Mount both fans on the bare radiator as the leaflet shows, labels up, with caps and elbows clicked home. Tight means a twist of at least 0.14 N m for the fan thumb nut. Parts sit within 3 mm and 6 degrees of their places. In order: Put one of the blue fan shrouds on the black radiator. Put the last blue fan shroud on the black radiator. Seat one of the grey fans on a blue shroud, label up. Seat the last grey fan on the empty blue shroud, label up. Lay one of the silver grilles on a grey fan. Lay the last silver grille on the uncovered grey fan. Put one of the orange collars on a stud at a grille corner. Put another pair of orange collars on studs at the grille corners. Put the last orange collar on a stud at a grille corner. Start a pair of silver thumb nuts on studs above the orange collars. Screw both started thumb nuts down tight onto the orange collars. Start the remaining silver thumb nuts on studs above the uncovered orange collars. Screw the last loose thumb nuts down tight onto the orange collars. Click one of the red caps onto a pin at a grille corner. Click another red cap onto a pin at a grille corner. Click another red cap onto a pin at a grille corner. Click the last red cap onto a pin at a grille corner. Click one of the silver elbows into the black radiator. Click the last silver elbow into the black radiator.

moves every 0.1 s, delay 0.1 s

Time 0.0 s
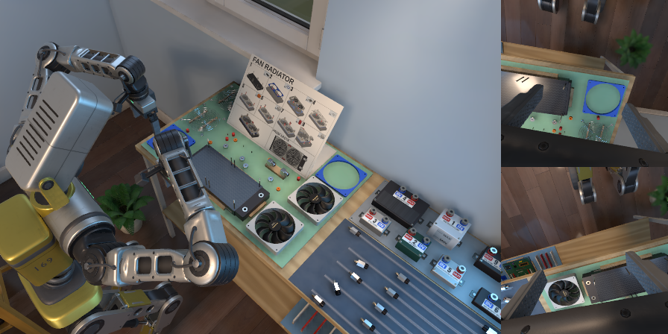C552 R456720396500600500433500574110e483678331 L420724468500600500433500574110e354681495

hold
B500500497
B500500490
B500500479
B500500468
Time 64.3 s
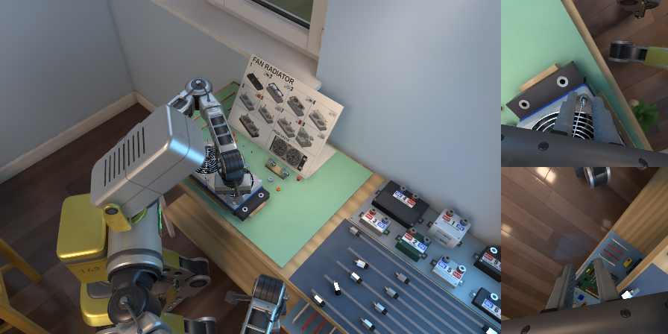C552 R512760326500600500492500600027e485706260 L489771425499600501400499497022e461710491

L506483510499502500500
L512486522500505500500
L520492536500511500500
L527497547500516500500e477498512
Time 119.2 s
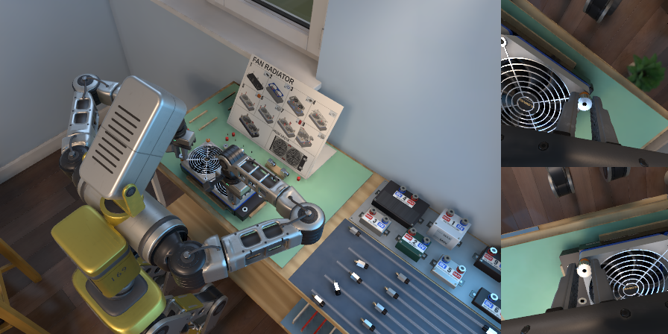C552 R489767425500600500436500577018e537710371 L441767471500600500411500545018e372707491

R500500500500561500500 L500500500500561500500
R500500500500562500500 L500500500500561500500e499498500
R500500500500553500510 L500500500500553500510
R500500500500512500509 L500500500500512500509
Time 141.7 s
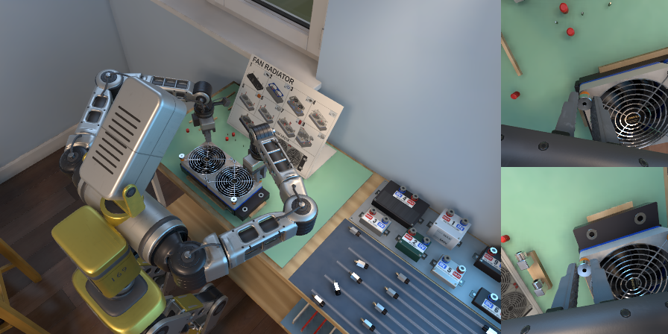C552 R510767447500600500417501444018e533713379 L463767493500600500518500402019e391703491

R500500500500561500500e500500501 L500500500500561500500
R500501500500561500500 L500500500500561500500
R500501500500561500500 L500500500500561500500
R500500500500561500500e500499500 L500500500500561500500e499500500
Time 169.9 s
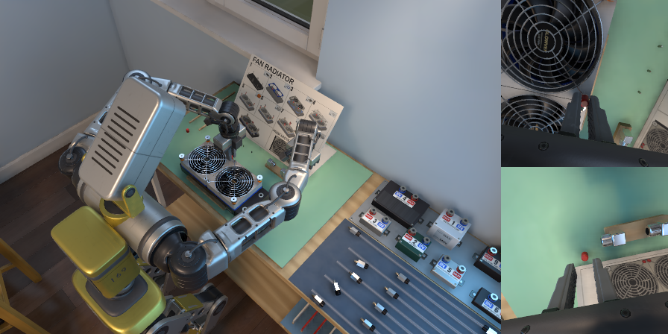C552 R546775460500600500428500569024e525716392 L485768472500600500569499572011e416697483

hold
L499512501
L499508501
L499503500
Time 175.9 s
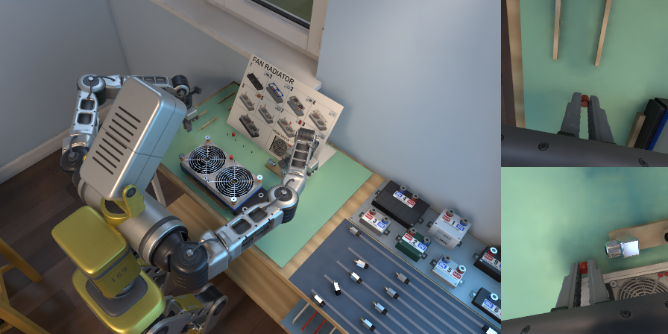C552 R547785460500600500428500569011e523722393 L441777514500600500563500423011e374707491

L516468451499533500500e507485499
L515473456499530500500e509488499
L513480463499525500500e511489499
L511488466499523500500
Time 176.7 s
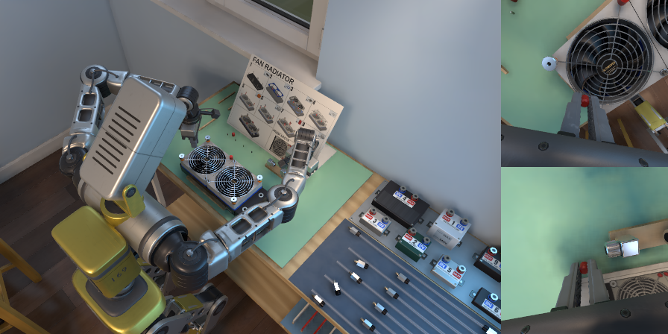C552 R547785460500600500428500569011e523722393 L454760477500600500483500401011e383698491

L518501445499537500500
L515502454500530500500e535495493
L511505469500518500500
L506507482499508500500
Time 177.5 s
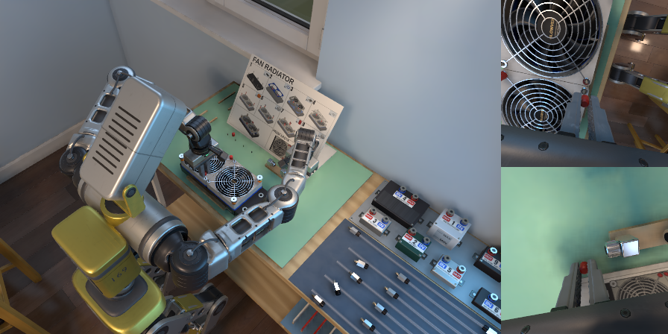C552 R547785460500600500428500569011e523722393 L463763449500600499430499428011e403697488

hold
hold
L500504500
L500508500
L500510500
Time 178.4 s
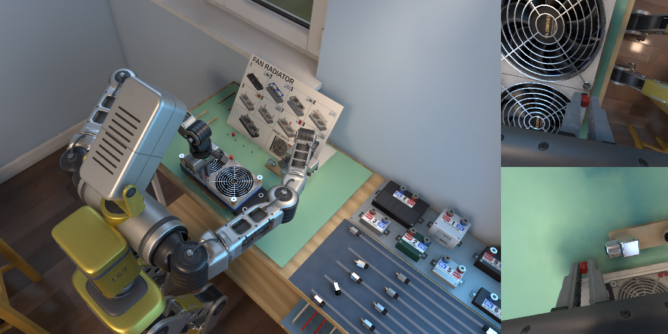C552 R547785460500600500428500569011e523722393 L463768449500600499430499428011e404700489

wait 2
L500505500
L500510500
L500514500
L499517500
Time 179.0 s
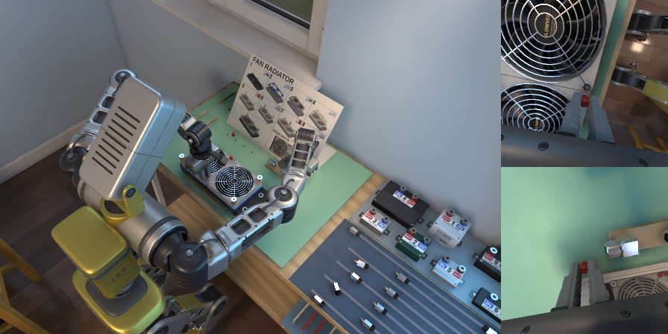C552 R547785460500600500428500569011e523722393 L463768449500600500430500428011e404700489

L499517500
hold
L499512500
L499506500
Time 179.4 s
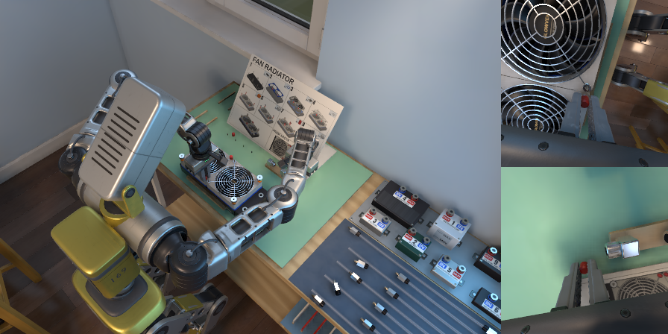C552 R546785460500600500428500569011e523722393 L463769449501600500430501428011e404701489

L499501500
L499497500
L499496500
hold
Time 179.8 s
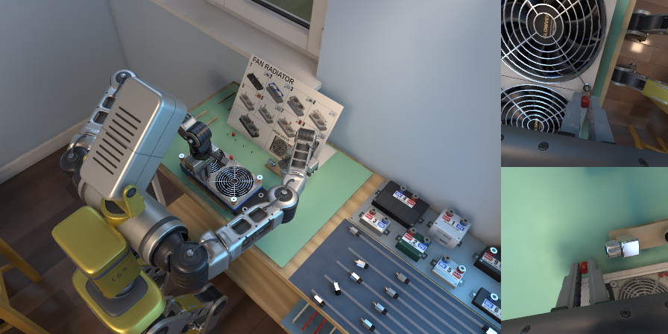C552 R547785460500600500428500569011e523722393 L463769449500600499430500428011e404701489

hold
L500500500500500500500
hold
hold
hold
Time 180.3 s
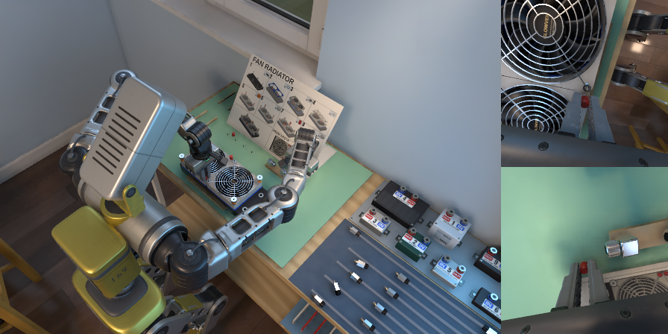C552 R547785460500600500428500569011e523722393 L463769449500600499430500428011e404701489

L499500500500500500513
hold
hold
hold
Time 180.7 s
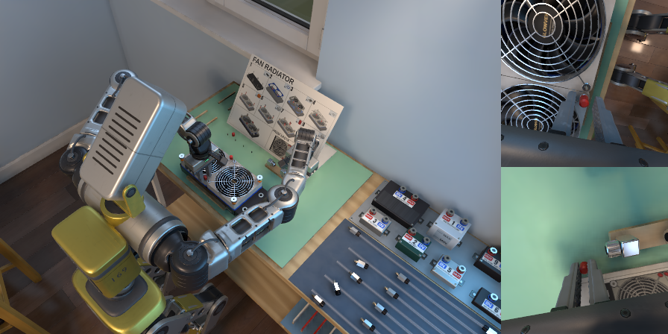C552 R547785460500600500428500569011e523722393 L463769449500600499430500429024e404701489

L500497500
L500489500
R500498500 L501483504
R500491500 L505484514
R496482499500499500500 L509488527
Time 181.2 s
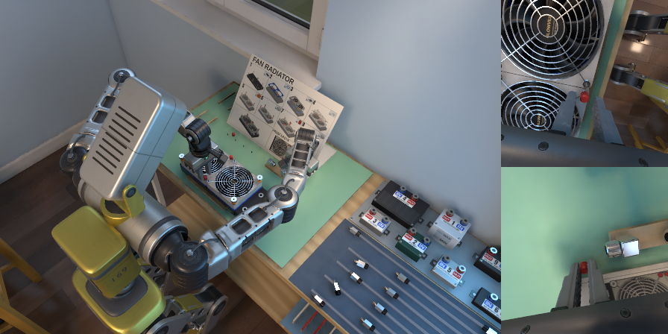C552 R547785460500600500428500569011e523722393 L463766449500600499430500429024e403699489

R489475498500497500500 L514493542
R478471497500491500500 L518497553
R464472494500482500500 L520500558
R453473492500473501500 L520501560501500500500
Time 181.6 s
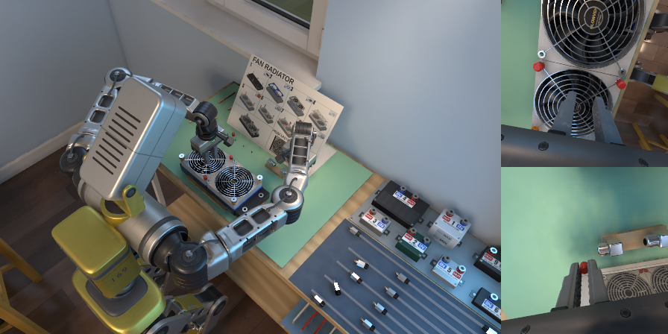C552 R542775460501600500424500565011e527717389 L469762466500600499430499428024e400700489

R446474490499468501500e508486489 L521503560
R442475490499465501500 L521508560
R439480490499463500500 L520515558
R437486490500462501500 L519520555
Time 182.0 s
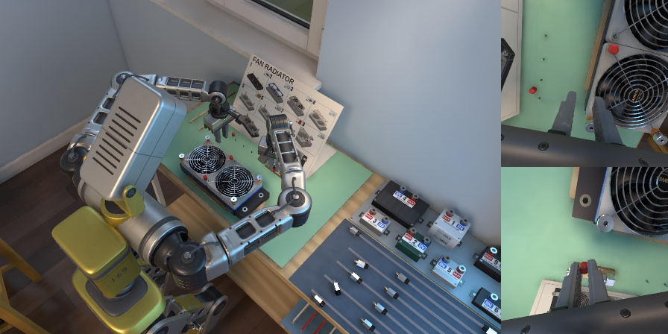C552 R520764456500600500403500526011e530712384 L477763492500600499430499428024e405703489

R436493489500462501500 L517523549
R436497489499462501500 L515523539
R435500490499462500500e486497519 L510519524
R438501490500464500500 L505513512
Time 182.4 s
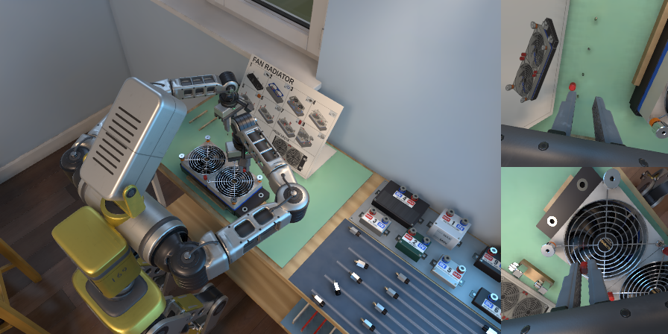C552 R494760451500600500404500471011e528711388 L484772512500600499430499428024e418711484

R446501491500468500500 L502506504
R457503493500475501500
R471506495500486501500 L501501500
R484506497
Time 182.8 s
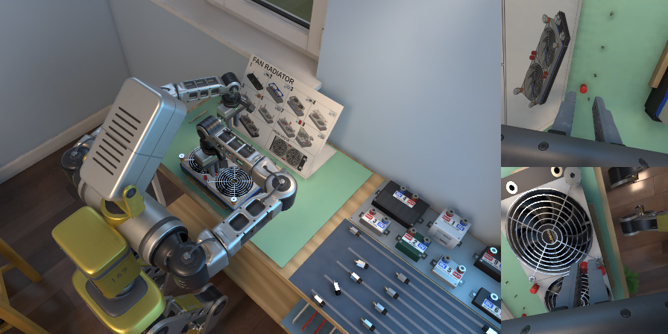C552 R473761447501600500425501434011e521711396 L485775515500600500430500428024e421713483

R494505499 L500501500500499500500
R499503500500500500500
L500500500
hold
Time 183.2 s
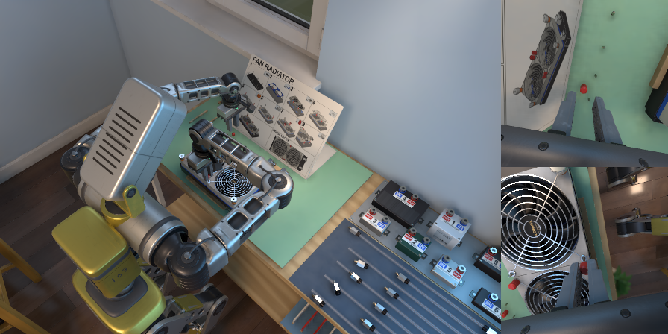C552 R466763446500600500431500428011e519712397 L485775515500600500431500428024e421713483

hold
R500504500 L500505500
R500508500 L500511500
R500510500 L500517500
R500510500 L501519501
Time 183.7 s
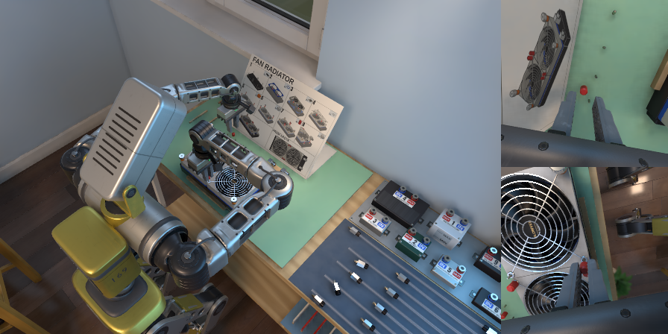C552 R467765446500600500431500428011e520713397 L485778515500600500431500428024e421714482

R500509500 L501518500
R500507501 L500514500
R501505500 L500507500
hold
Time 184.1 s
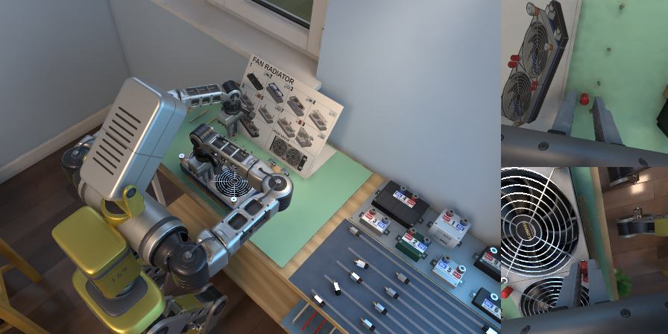C552 R466768446500600500431500428011e520715397 L485785515500600500431500428024e423718481

hold
L500500500500500500476
hold
hold
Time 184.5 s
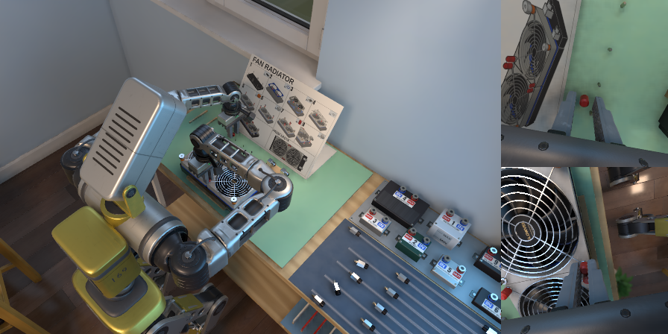C552 R466769446500600500431500428011e520715397 L485785515500600500431500428024e423719481

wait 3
R500505500
R500509500
R500513500
R500516500
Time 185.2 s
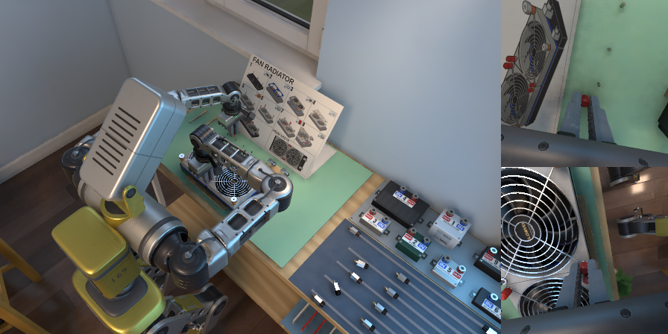C552 R466769446500600501431501428011e519715397 L485785515500600500431500428011e423718481

R500517500
hold
R501512500
R501507500
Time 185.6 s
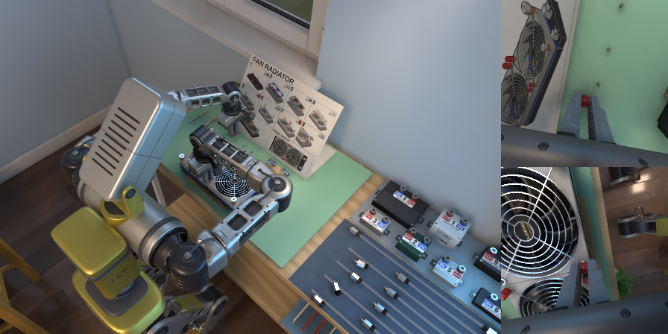C552 R466769446500600501431501428011e519716398 L485785515500600500431500428011e423718481

R500502500
R500498500
R500497500
hold
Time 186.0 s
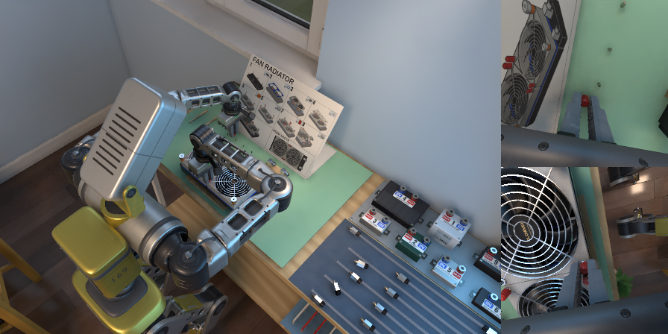C552 R466769446500600500430500428011e519716398 L485785515500600500431500428011e423719481

hold
R500500500
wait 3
R500500500500500500513 L500493498
R500498500 L501485493
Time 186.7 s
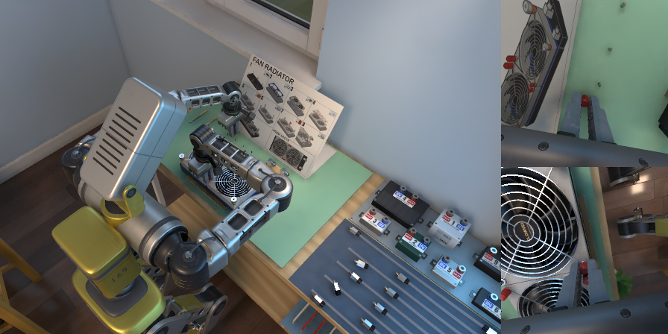C552 R466769446500600500431500428011e519716398 L485785515500600500431500428011e423718481

R500492499 L501476479
R502485498 L502471462
R509482492 L502468449
R518484485500500500507 L502467443
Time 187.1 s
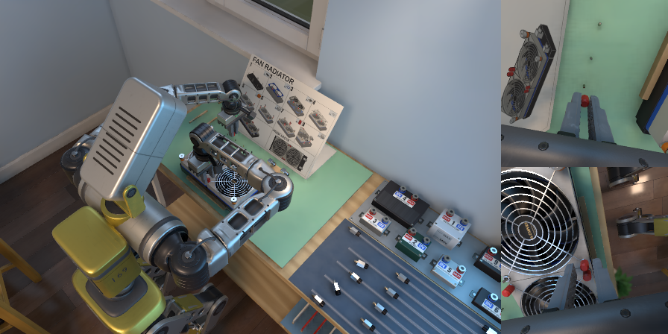C552 R467766446500600500431500428024e520714397 L486776507500600500431500428011e418712484

R531489474 L502468442
R540494465 L503471445
R542497463 L503481450
R538497466 L502491457
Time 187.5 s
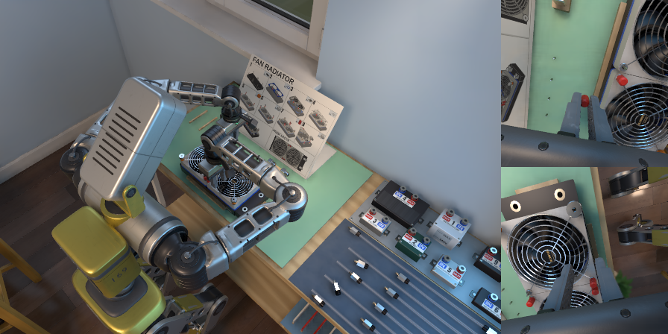C552 R476761438500600501430501428031e530712385 L487764486500600500431501428011e415704485

R528498476 L501501470
R517499485 L501506482
R508500494 L500508492
R503500498 L500505498
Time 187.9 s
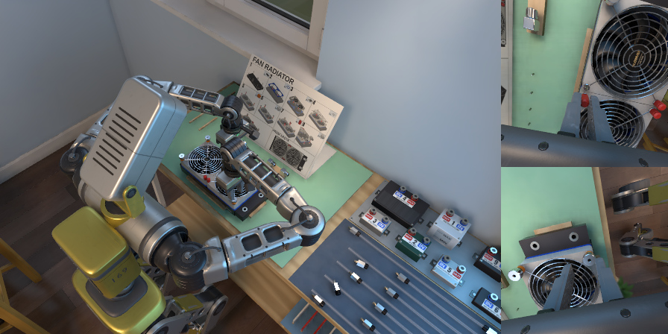C552 R490760426500600501430500428031e537713370 L488761470500600500431500428011e417703484

hold
hold
hold
L501504500
L501508500
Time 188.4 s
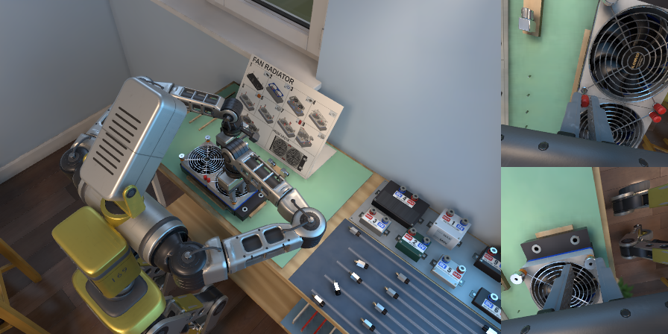C552 R492760425500600500431500428031e537713370 L488763469500600500431500428011e417703484

L501510500
L501510500
L501509500
L500507500
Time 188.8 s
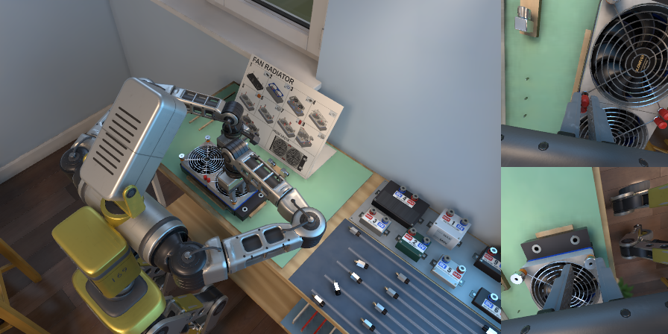C552 R492760425500600500431500428031e537713370 L488766469500600500431500428011e418705484

L501505501
hold
hold
R500500500 L500505500
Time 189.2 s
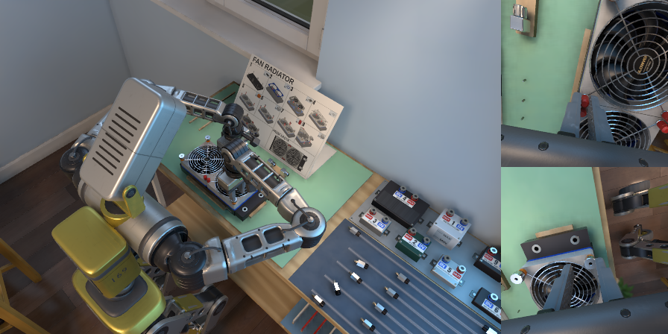C552 R492760425500600500431500428031e537713370 L488768469500600499431500428011e418706484

L500510500
L500514500
L500517500
L500517500
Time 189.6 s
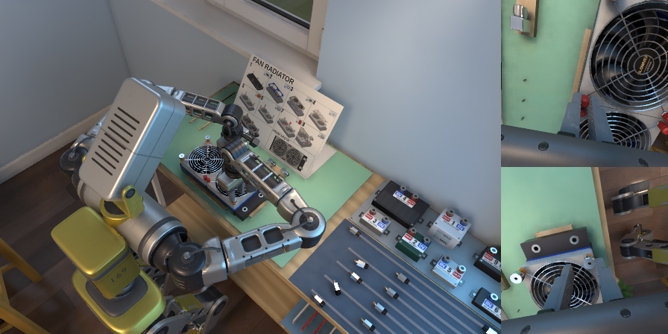C552 R491759424500600501431501428031e537713370 L488769469501600500431501428011e418706484

hold
L500513500
L500508500
L500503500
L500499500
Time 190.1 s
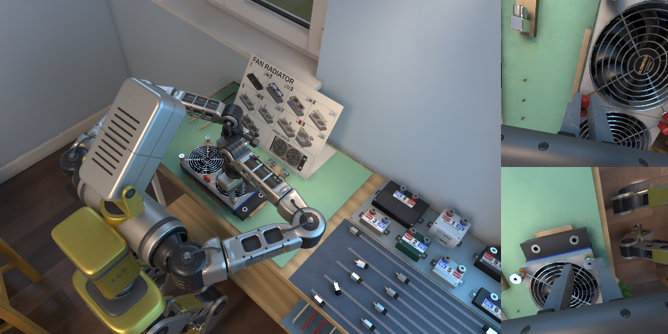C552 R491760425500600500431500428031e537713370 L488769469500600500431500428011e418706484

L500498500
hold
hold
L500500500
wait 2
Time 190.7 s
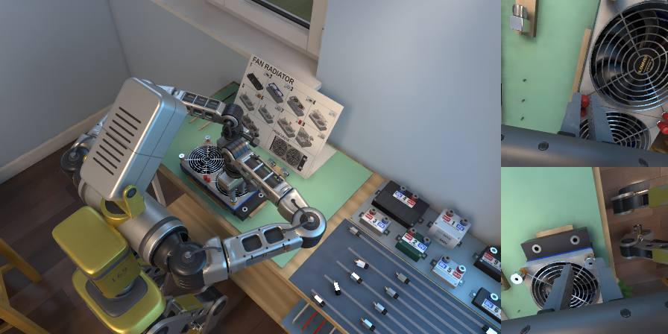C552 R492759425500600500431500428031e537713370 L488769469500600500431500428011e418706484

hold
L500500500500500500513
hold
hold
hold
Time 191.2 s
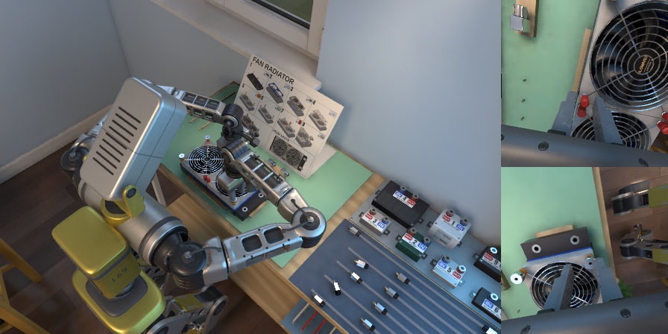C552 R492760425500600500431500428031e537713370 L488769469500600500431500428024e418706484

L500497500
L499490500
L495483501
L484481503
R501500503 L470481507
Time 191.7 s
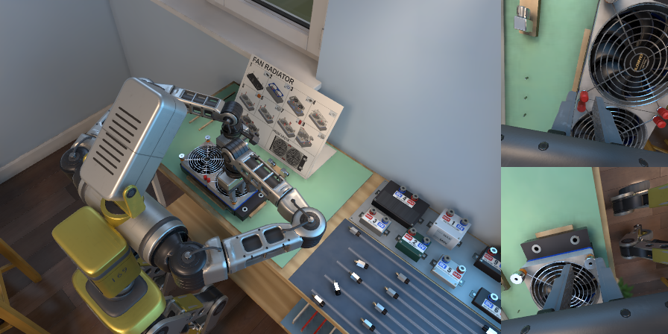C552 R492760425500600500431500428031e537713370 L487765469500600500431500428024e417704484

R505500510 L455483510
R511501520 L445485512
R520503535 L440487513
R528503548 L438486513
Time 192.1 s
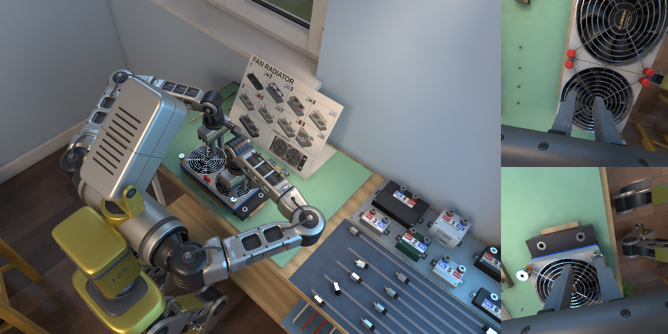C552 R494760429500600500431500428031e537713372 L470757473501600500431501428024e399701490

R532504555 L438486513
R534505557 L439487513
R533509556 L441488513e440501490
R531513553 L444488512
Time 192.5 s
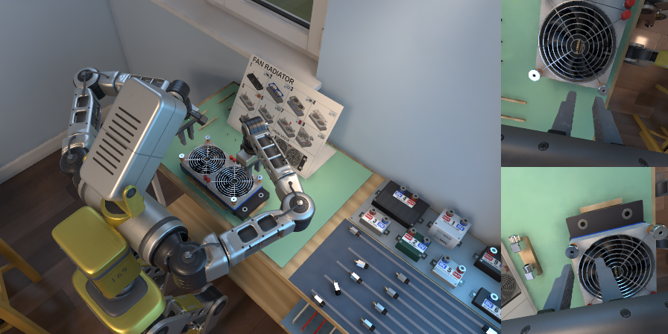C552 R506761451500600500431500428031e531714384 L444752478501600500431501428024e373701491

R526517546 L452489510
R522520539 L458491509
R517520530 L466492507
R512518519 L475494505
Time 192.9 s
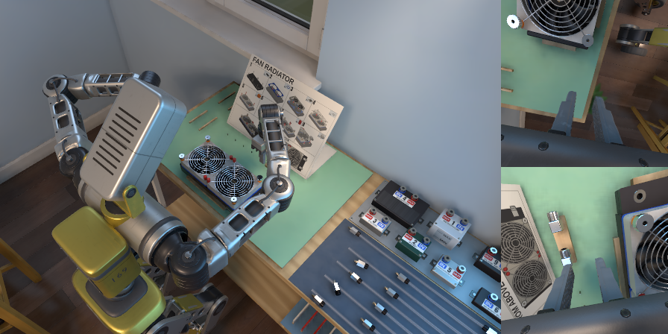C552 R517767469499600499431499428031e518716399 L425748482501600500431501428024e351704484

R506513510 L485497503
R503507504
hold
hold
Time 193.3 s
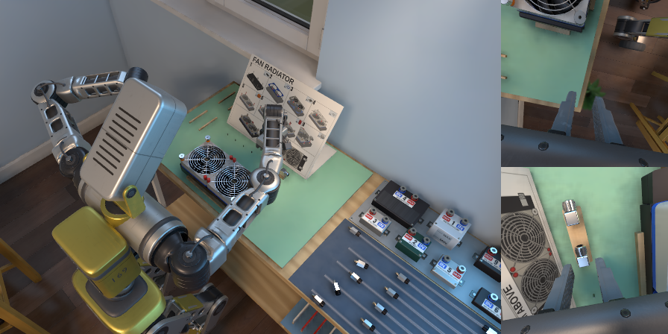C552 R521773476500600500431500428031e511718404 L416745484501600500431500428024e345705481

hold
R500505501500499500500
R500510501
R499515501500499500500
